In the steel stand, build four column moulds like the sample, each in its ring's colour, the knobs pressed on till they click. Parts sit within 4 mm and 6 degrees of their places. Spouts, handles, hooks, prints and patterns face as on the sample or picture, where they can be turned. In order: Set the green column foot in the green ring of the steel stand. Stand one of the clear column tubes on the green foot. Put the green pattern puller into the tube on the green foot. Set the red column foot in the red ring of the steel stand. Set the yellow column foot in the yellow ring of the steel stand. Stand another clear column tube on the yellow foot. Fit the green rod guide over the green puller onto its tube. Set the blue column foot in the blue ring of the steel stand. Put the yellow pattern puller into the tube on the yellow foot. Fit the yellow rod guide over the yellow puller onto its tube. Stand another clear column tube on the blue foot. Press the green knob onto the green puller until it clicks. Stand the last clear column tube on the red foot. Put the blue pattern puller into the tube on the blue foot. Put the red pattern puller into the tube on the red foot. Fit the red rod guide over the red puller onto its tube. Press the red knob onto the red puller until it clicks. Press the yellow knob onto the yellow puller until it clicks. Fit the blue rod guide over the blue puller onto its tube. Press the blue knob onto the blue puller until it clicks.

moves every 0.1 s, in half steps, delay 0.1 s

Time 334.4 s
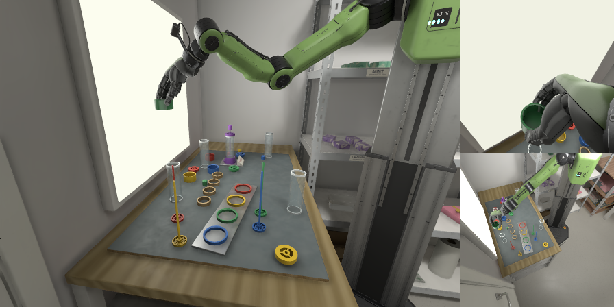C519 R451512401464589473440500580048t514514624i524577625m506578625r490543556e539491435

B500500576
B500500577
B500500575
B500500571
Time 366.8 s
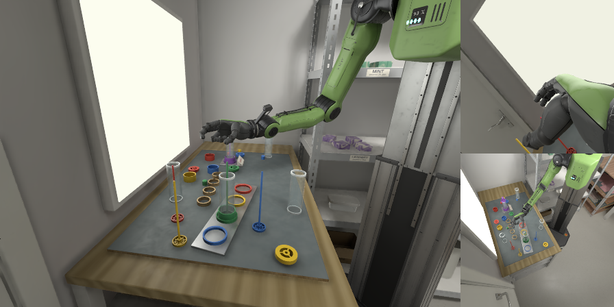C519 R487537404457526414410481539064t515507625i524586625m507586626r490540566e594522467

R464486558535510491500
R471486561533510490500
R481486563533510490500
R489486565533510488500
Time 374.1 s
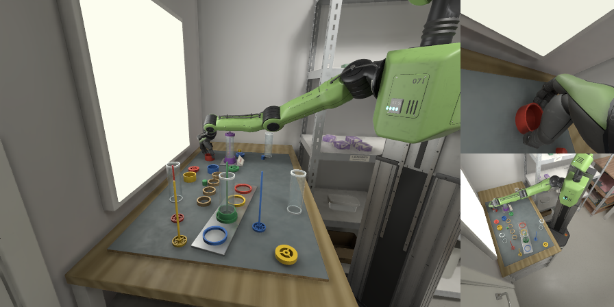C519 R470593520524595518439500579054t515510625i524579625m507580626r490540566e547537478

Rt500504500i500495500m500494500
Rt500499500i500499500m500499500
Rt500507499i500498500m500498499
Rt501514498i499495499m500495498r500500497
Rt501519498i499493499m499492498
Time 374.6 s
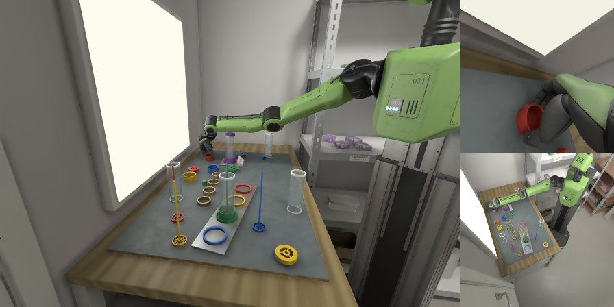C519 R470593520524596518439500579050t515511625i524576625m507576626r490540566e547537478

Rt501517498i499492499r500500497
Rt501518497i499490498m500489497r500500497
hold
R500496498r500500497
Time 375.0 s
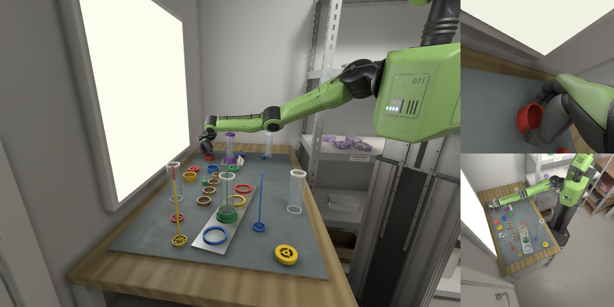C519 R470593520524596518439500579048t516513624i524575625m506575625r490540561e547537478

R500470490500504500500
R501444476500510500500t500519498i499491499m500491498r500501497
R505444446502506498500
R509458416503496496500
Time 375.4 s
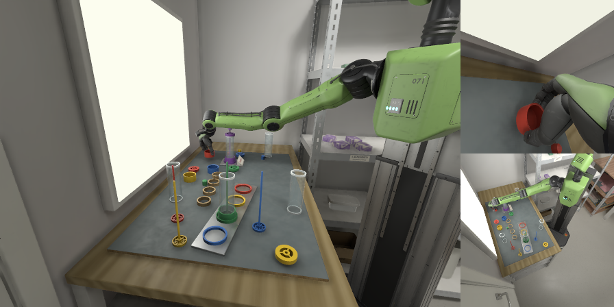C519 R470584514525595518443500582048t515513624i524575625m507575625r490541558e547537479

R510474400503484496500r500501498
R511484396503476496500
R515492395501468496500
R517494397500466498500r500502499
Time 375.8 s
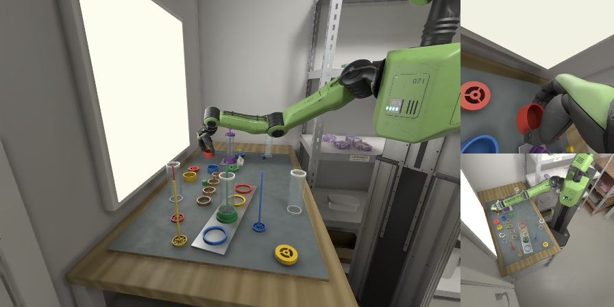C519 R473580492523594524429499571048t515513624i524575625m507575625r490542556e552545477

R521496398500464500500
R527496399500464500500
R536496403500464500500
R542496405498464500500
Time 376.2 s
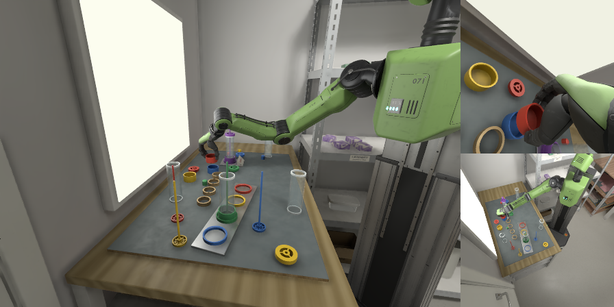C519 R479579471515594530413498549048t515513624i524575625m507575625r490544555e558553475

R549496408498464498500
R557496412498464498500
R564496415498464500500
R568496418498464500500
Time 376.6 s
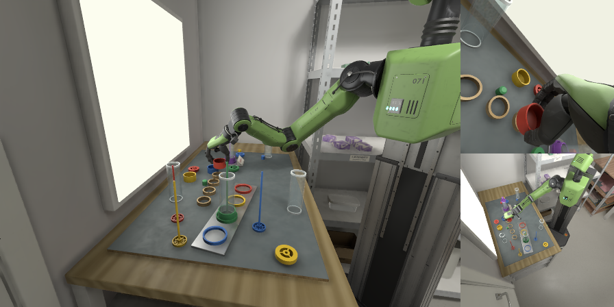C519 R491577453507595532403499524048t515513624i524575625m507575625r490544555e566560473

R571500423496464499500
R568506426496464497500
R565514434496464497500
R557522440496466497500
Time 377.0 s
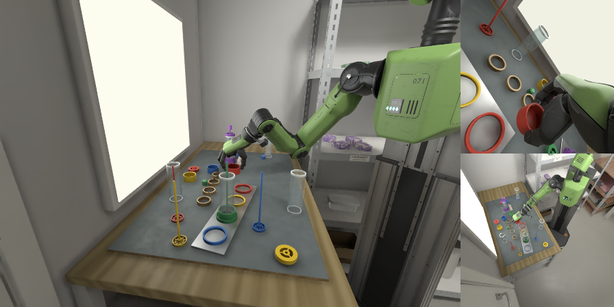C519 R506578437499595530400500497048t515513624i524575625m507575625r490544555e576568470

R542540455498470498500
R526554473498476498500t502519497
R513538486498486498500
R504514493
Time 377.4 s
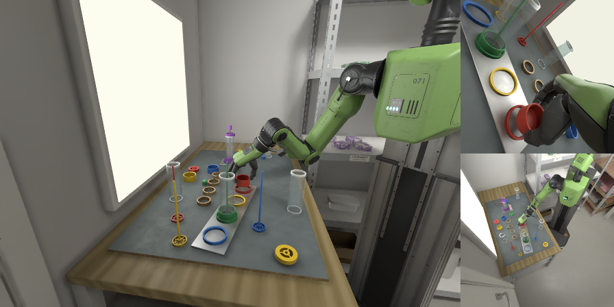C519 R512587431495596529402501479048t515513624i524575625m507575625r490544555e586572468

hold
R500500500500500500500
hold
R500504502498504502500
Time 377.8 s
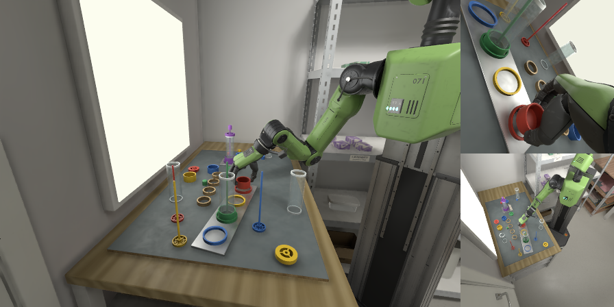C519 R512587431495596529402501479048t515513624i524575625m507576625r490544555e586572468

R500508502495506503500
R502512502
R502514500498498502500
R500516500
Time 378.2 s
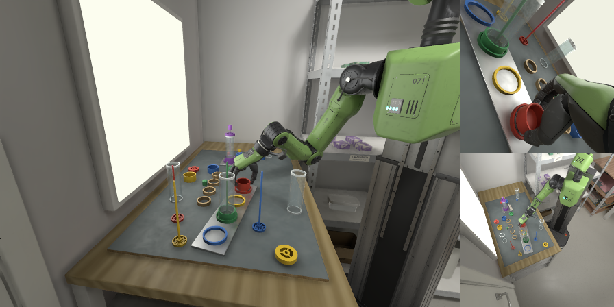C519 R512590431494596526402499480048t515513624i524575625m507576625r490544555e588572470

R500516500500498500500
hold
R500502498
hold
R500502500
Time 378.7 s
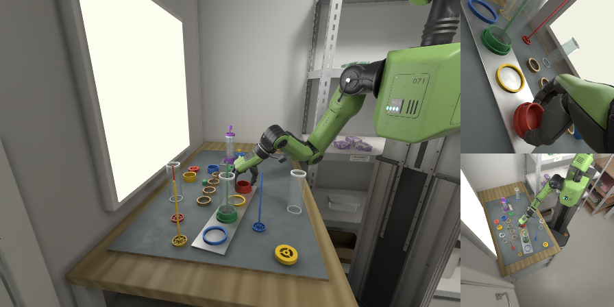C519 R512591431493596526402499479049t515512624i524576626m507576626r490544555e589573470

Rt501514499i499493499m500492499
Rt500505500i500498500m500497500
Rt500499500i500501500m500501500
Rt500498500i500502500m500502500
Rt500497500i500503500m500503500
Rt500496500i500504500m500504500
Rt500494500i500509500m500509500r500498504
Rt500498500i500507500r500499505
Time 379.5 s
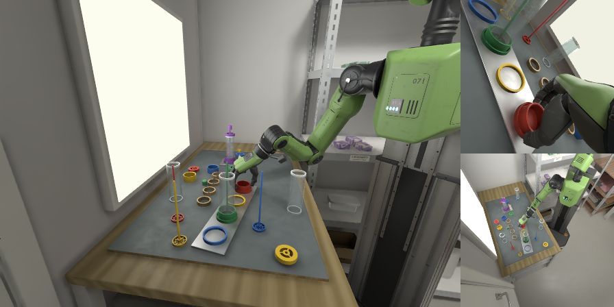C519 R512592431494596526402499479057t515508624i524580626m507580626r490544555e589573470

Rr500499505
Rr500499506
R498494500t500501500
R494470501500508500500r500499504
